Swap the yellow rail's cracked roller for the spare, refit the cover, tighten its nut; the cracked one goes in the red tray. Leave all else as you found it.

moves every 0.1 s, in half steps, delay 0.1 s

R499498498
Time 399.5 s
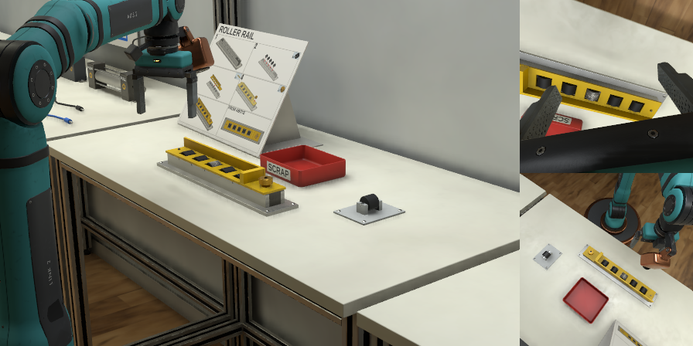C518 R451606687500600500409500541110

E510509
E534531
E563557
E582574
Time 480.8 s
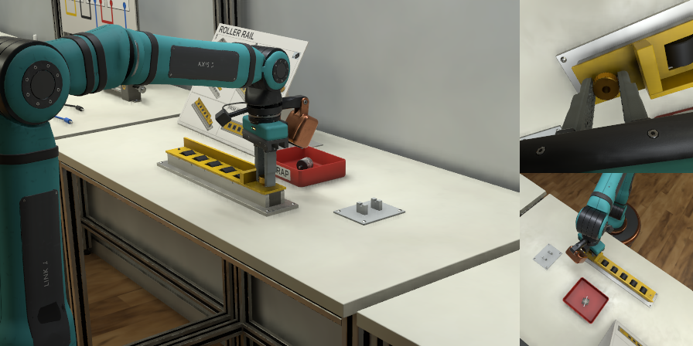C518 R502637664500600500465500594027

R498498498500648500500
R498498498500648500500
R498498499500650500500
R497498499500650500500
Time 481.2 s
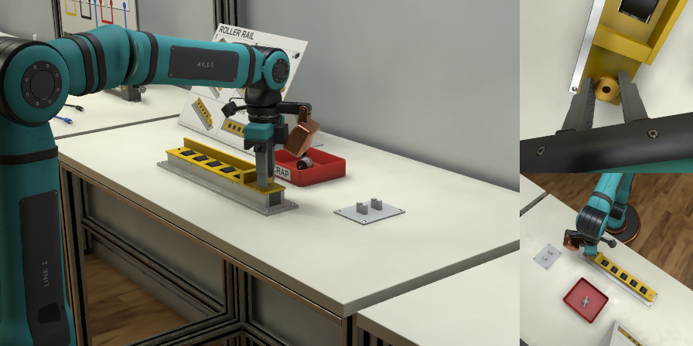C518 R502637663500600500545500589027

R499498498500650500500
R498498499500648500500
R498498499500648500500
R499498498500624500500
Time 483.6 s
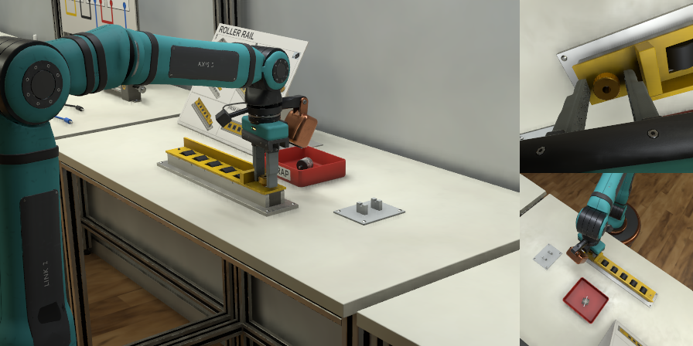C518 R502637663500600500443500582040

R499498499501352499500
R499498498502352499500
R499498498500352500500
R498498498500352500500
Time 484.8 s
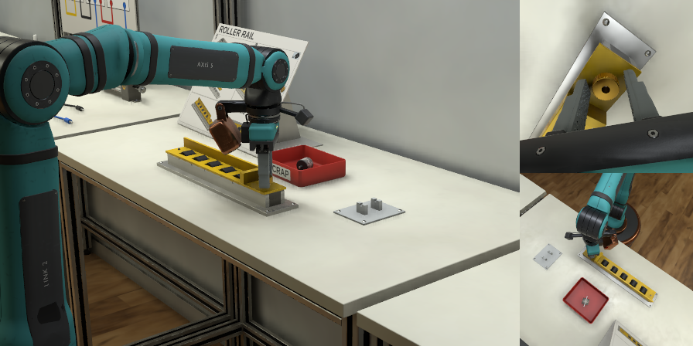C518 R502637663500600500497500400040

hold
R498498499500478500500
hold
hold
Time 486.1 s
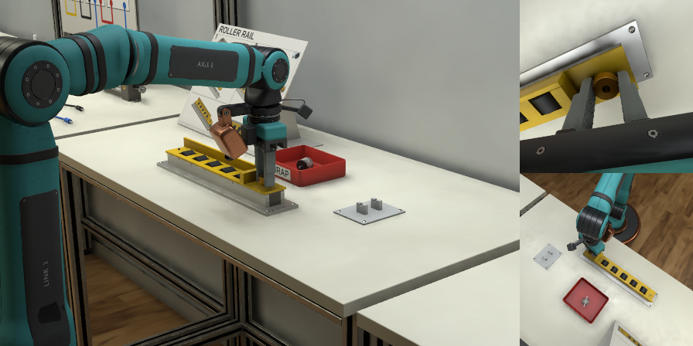C518 R502637663500600500539500408027

R499498497501636498500
R500498498500646500500
R500498498500648500500
R499498498500648500500
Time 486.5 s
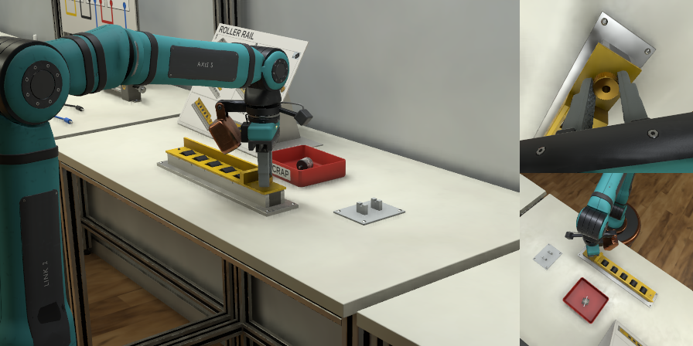C518 R502637664500600500473500404027

R499498498500648500500
R499498498500648500500
R500498497500650500500
R499498497500650500500
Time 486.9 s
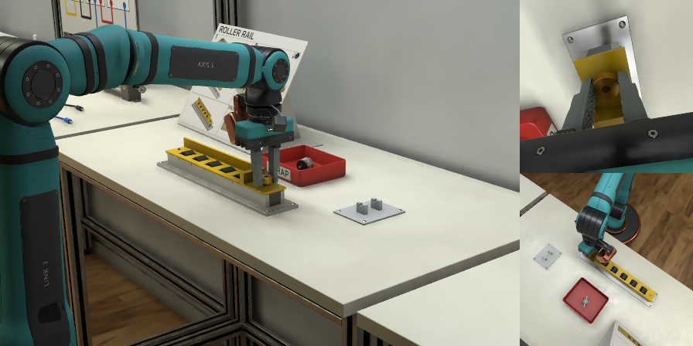C518 R502637664500600500411500455027

R499498498500648500500
R498498498500648500500
R497498496500648500500
R499498496500650500500
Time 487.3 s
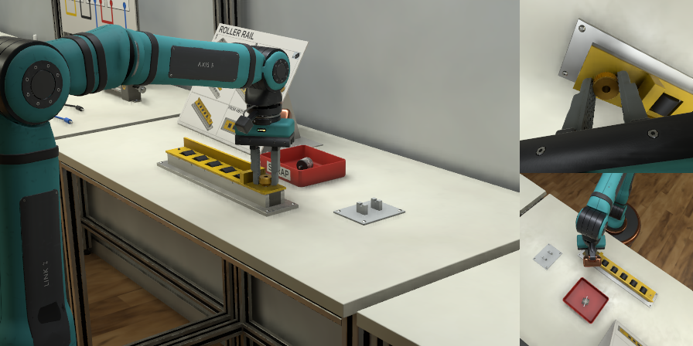C518 R502637664500600500407500536027

R498498497500650500500
R497498497500648500500
R497498498500648500500
R497498497500648500500
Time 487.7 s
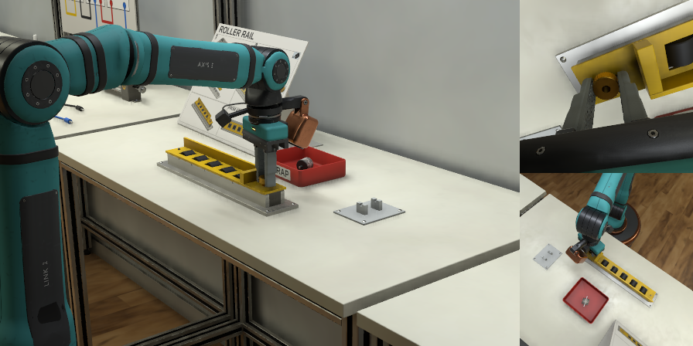C518 R502637664500600500455500589027

R496498497500648500500
R498498498500648500500
R498498499500648500500
R497498499500650500500
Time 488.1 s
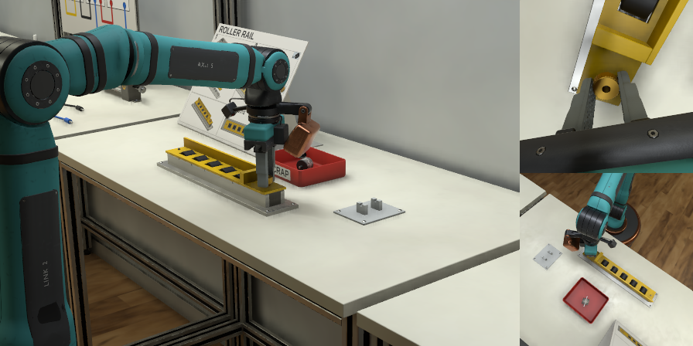C518 R502637663500600500546500589027

R497498500500650500500
R498498499500650500500
R498498499500648500500
R498498499500624500500
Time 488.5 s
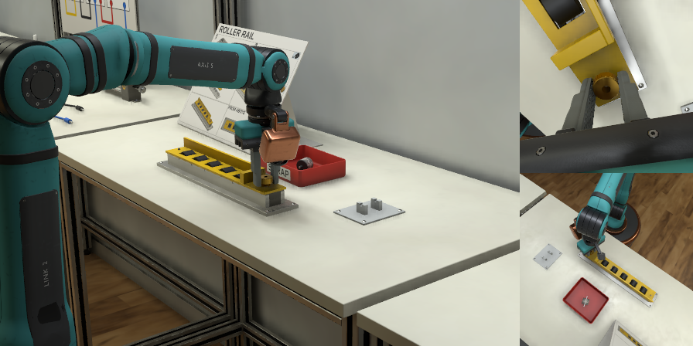C518 R502637663500600500597500525027

R498498500500578500500
hold
R498498499500512500500
hold
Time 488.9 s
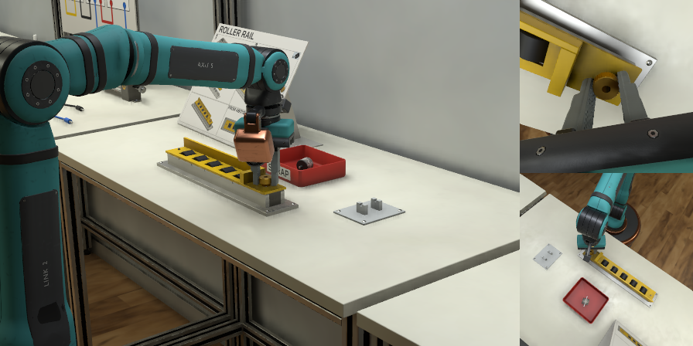C518 R502637663500600500596500472027

hold
hold
R497498499500454500514
R497498499500406500500
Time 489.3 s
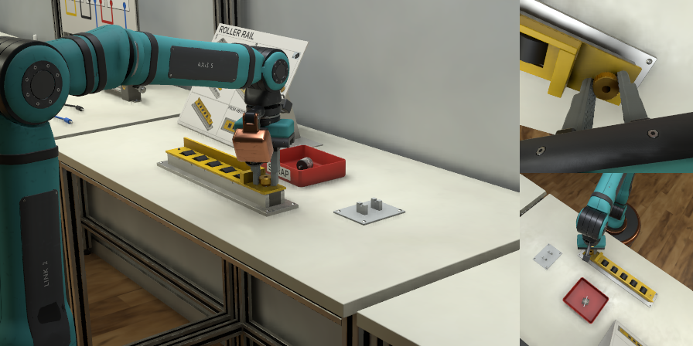C518 R502637663500600500596500470027

R498498499500368500500
R500498498500356500500
R500498500500354500500
R498498499500352500500
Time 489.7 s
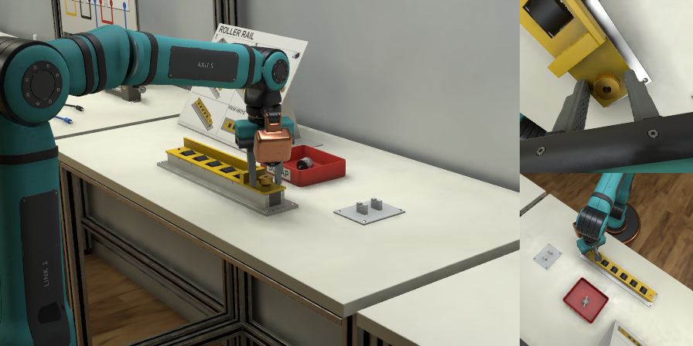C518 R502637663500600500598500519041

R498496499500352500500
R498496499500350500500
R499496498502352499500
R499498498502352499500
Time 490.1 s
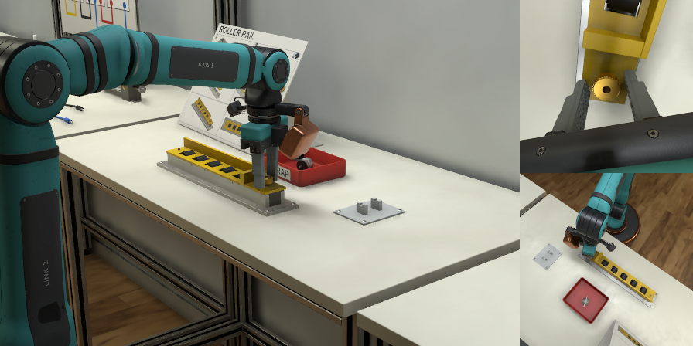C518 R502637663500600499543501590041

R498498499502352500500
R498498498500352500500
R498498500500350500500
R498498499500350500500
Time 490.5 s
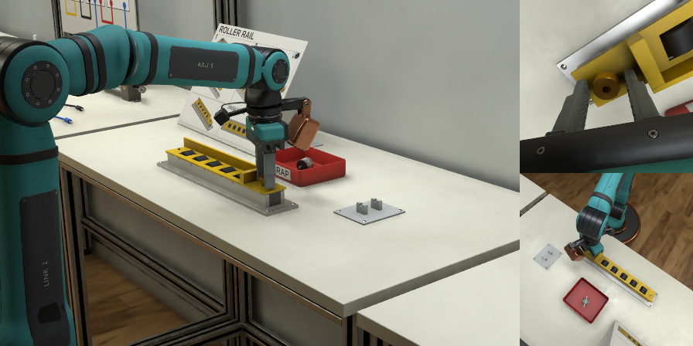C518 R502637663500600500462500592041

R498498499500352500500
R499498499500352500500
R499498498500352500500
R499498498500352500500
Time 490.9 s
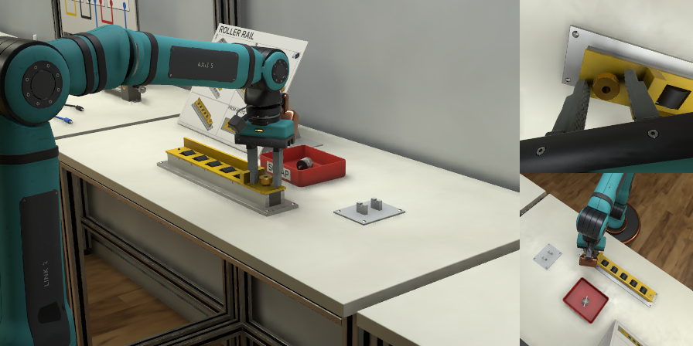C518 R502637664500600500410500543041

R498496498500352500500
R498496498500352500500
R498496499500350500500
R498498499500350500500
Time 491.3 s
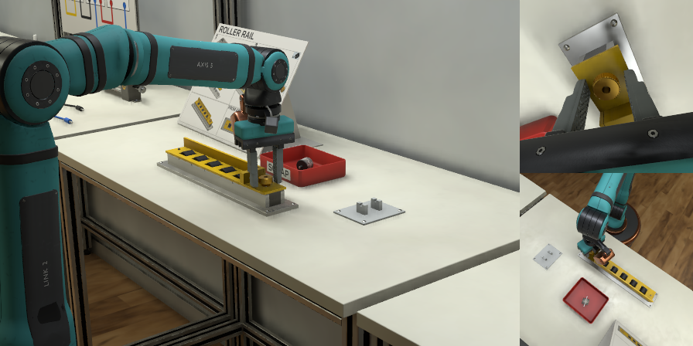C518 R502637663501600500408500462041

R498498499499352502500
R499498498498352501500
R499498498500352500500
R498498499500358500500
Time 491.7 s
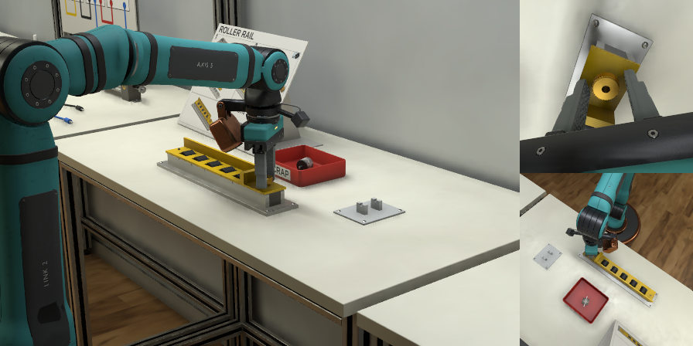C518 R502637663500600500477500403041

R498498498500398500500
hold
R498498499500478500500
R498498499500494500500
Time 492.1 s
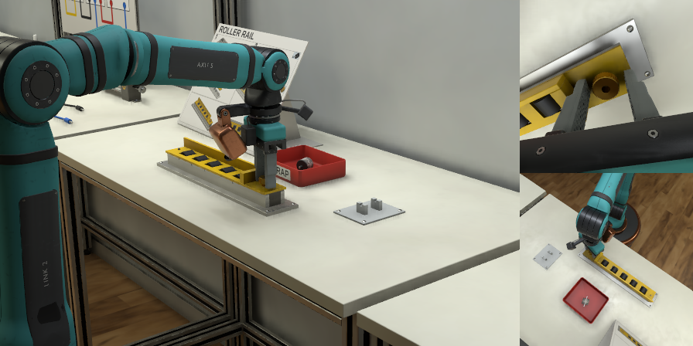C518 R502637663500600500539500408041

hold
hold
R498498499500500500460
hold
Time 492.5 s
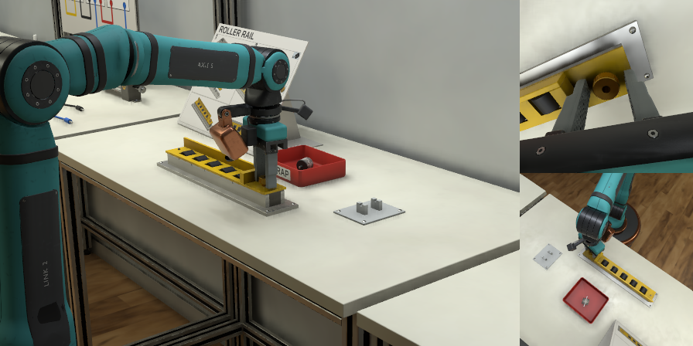C518 R502637663500600500542500409041

hold
hold
R499498497500526500500
R499498497500570500500
R499498497500612500500
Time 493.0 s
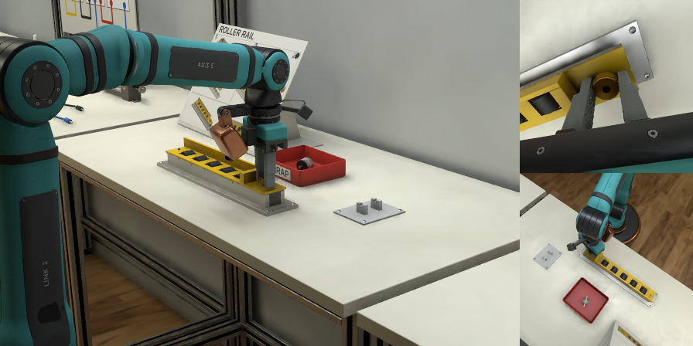C518 R502637663500600500540500408027

R499498497500636500500
R498498498500646500500
R498498498500648500500
R499498498500648500500
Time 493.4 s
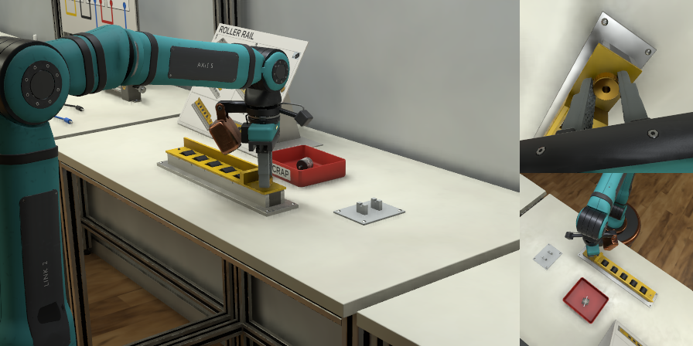C518 R502637664500600500474500404027

R499498498500648500500
R499498498500650500500
R500498497500650500500
R499498497500650500500
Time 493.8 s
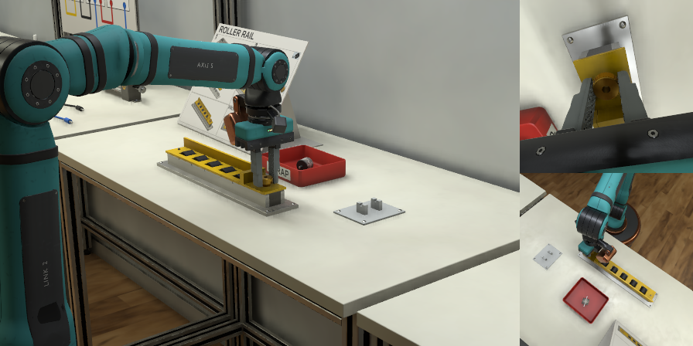C518 R502637664500600500411500455027

R499498498500648500500
R498498498500648500500
R498498498500648500500
R497498497500648500500
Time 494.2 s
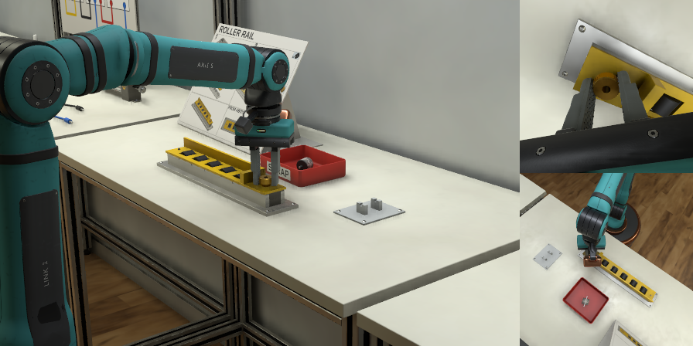C518 R502637664500600500407500536027

R498498497500648500500
R497498497500650500500
R497498498500650500500
R497498497500650500500
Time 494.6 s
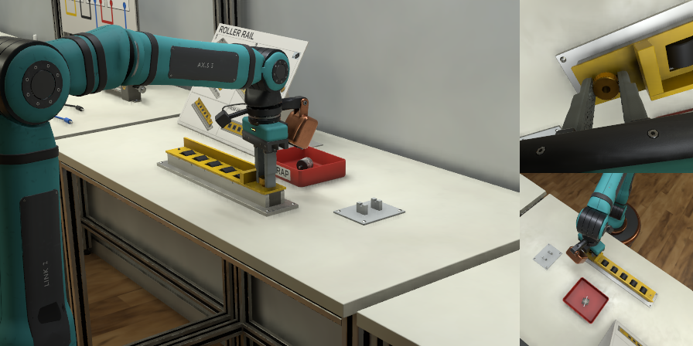C518 R502637664500600500455500589027

R498498498500648500500
R498498498500648500500
R498498499500648500500
R497498499500648500500
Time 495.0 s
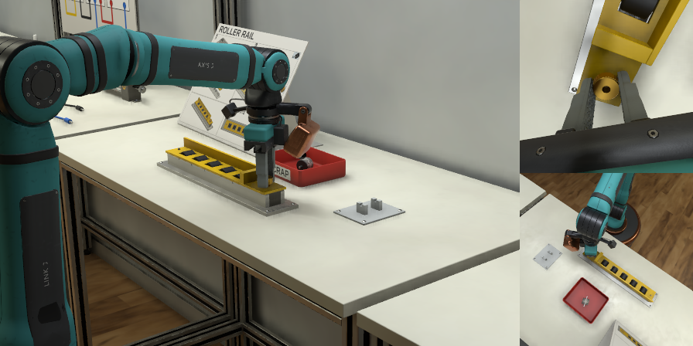C518 R502637663500600500536500593027

R499498498500648500500
R498498499500648500500
R498498499500650500500
R498498499500624500500
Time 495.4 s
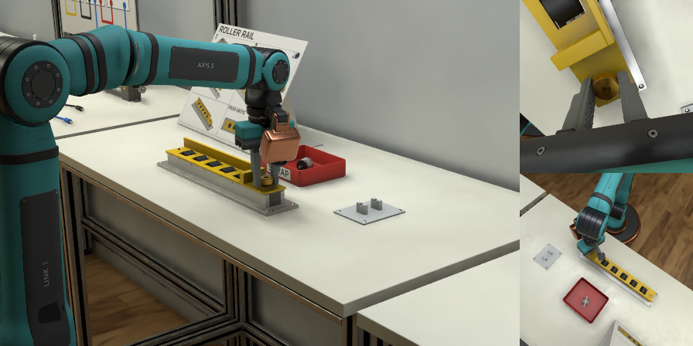C518 R502637663500600500597500526027

R498498498500580500500
hold
hold
hold
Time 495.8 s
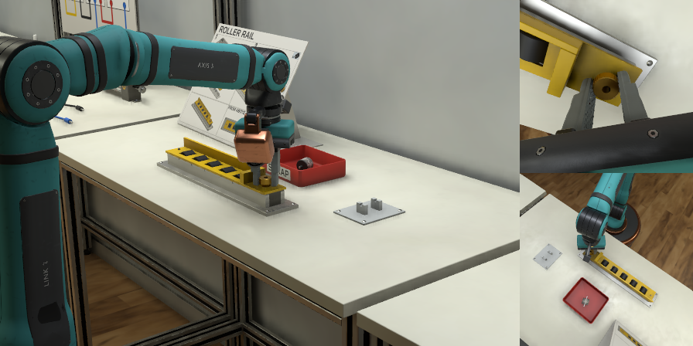C518 R502637663500600500596500472027

hold
R498498499500454500513
R498498499500408500500
R498498499500370500500
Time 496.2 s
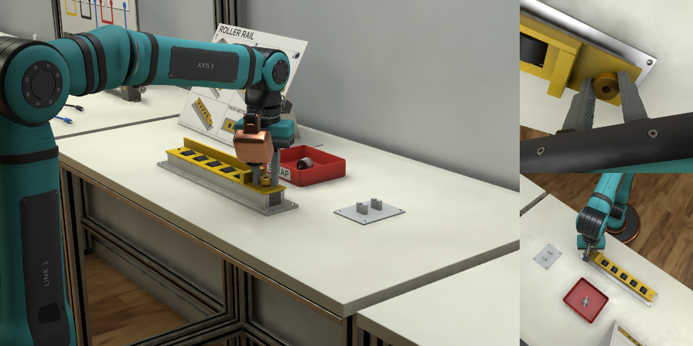C518 R502637663500600500597500475027

R498496500500356500500
R498496500500352500500
R498496499501352498500
R499498497501352498500
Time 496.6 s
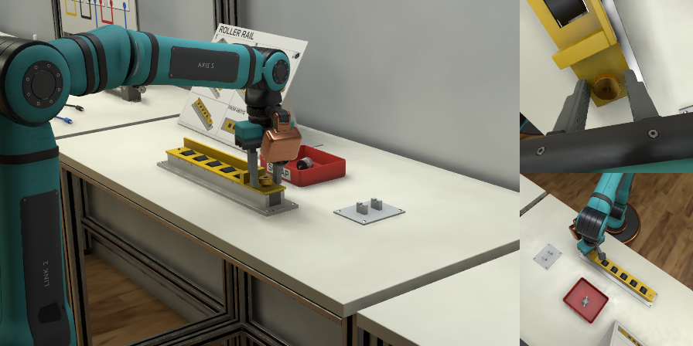C518 R502637664500600499588501548040

R498498499501352498500
R499498498500350500500
R499498498500350500500
R500498498500352500500
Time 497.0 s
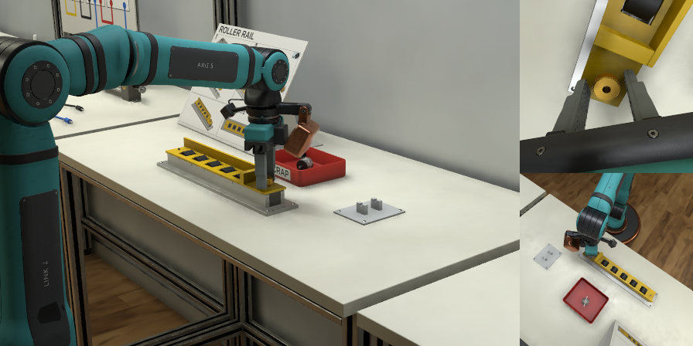C518 R502637663500600500523500597040

R498498498500352500500
R498498498500352500500
R498498499500352500500
R498496499500352500500
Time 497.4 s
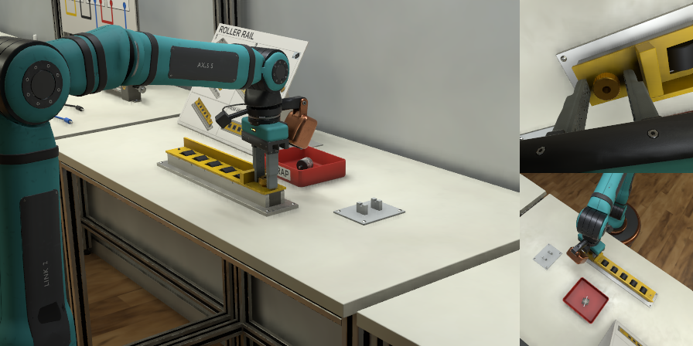C518 R502637663500600500452500588040

R499496499500352500500
R499496498501350502500
R497498499501350502500
R498498498500352500500
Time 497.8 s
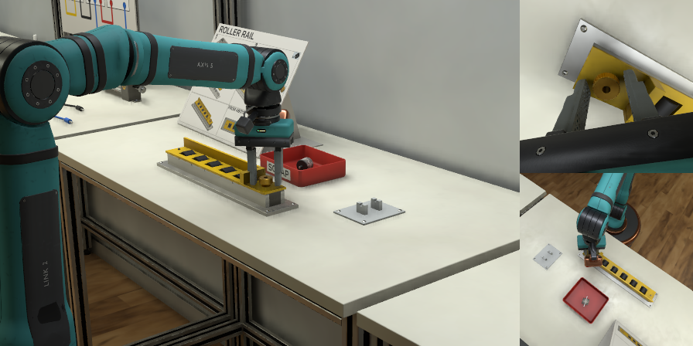C518 R502637663500600500401500513040

R498498500500352500500
R498498499500352500500
R498498499500352500500
R498498499500352500500
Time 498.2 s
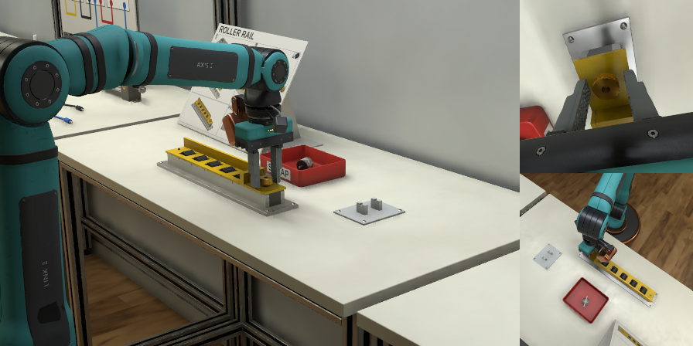C518 R502637663500600500418500443040

R499498498500358500500
R499498498500398500500
R500498498500442500500
hold
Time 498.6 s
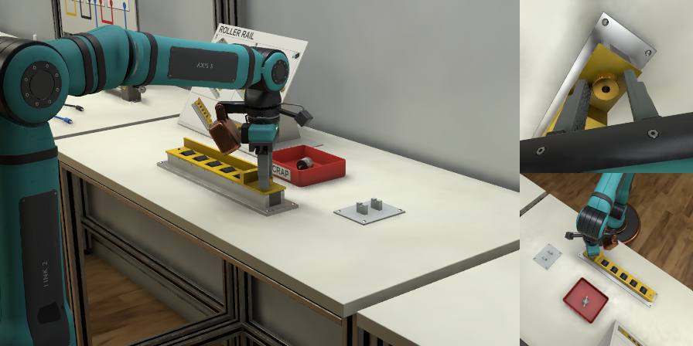C518 R502637663500600500492500400040

hold
hold
hold
R498498500500500500460
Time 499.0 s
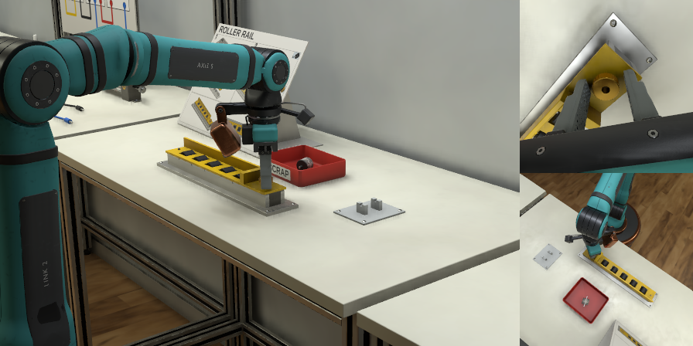C518 R502637663500600500501500400040

hold
hold
hold
R498498498500526500500
R498498498500570500500
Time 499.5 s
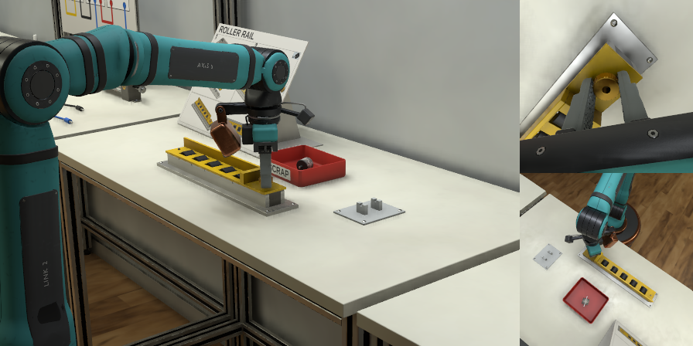C518 R502637664500600500501500400027

R498498498500612500500
R498498498500636500500
R498498499500646500500
R497498499500648500500
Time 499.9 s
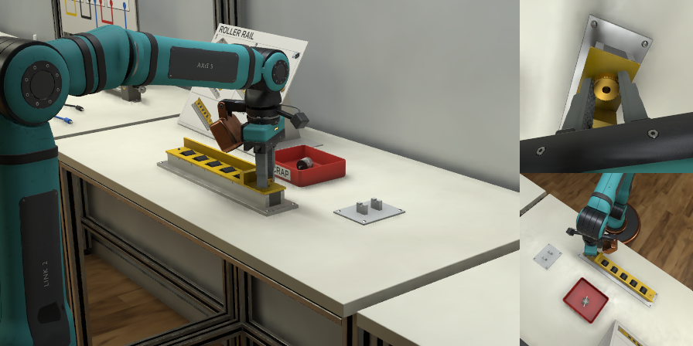C518 R502637663500600500454500411027

R499498498500648500500
R498498499500648500500
R498498499500648500500
R499498498500650500500
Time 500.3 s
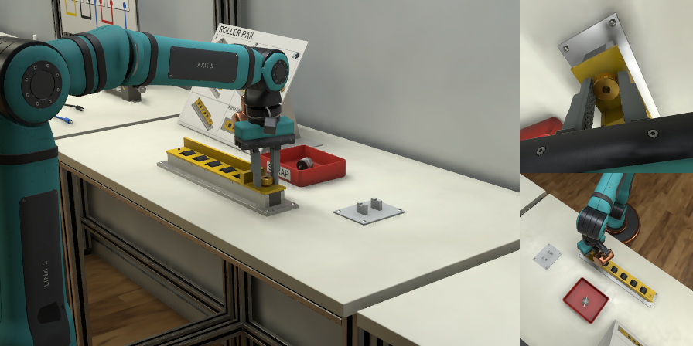C518 R502637663500600500403500475027

R498498498500650500500
R498496498500650500500
R497496499500648500500
R499496498500648500500
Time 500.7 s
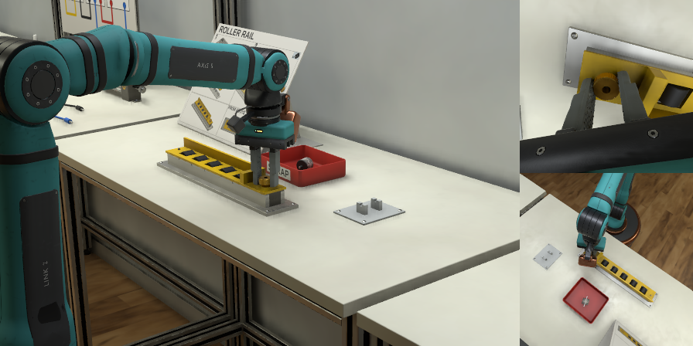C518 R502638663500600500417500555027

R499496499500648500500
R498496499500648500500
R498496499500648500500
R498496498502648500500
